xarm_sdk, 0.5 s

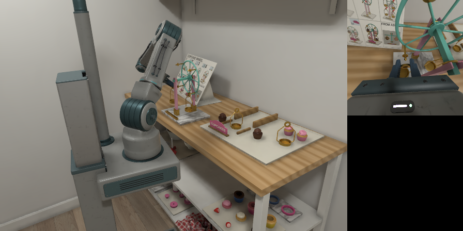R 378 498 1029, 76 -1 -65, 13 -98 17, 24. Base. Camera -108 -881 1464, 30 87 -39, 94 -35 -5
arm.set_servo_cartesian([378.2, 498.0, 1028.6, 165.7, -47.7, 17.9])
arm.set_gripper_position(189)
base.move(0.0, 0.0, 0.0)

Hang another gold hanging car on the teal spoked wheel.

arm.set_servo_cartesian([399.7, 498.9, 1026.6, 164.3, -48.5, 16.2])
arm.set_gripper_position(0)
base.move(0.2, 0.0, 0.0)
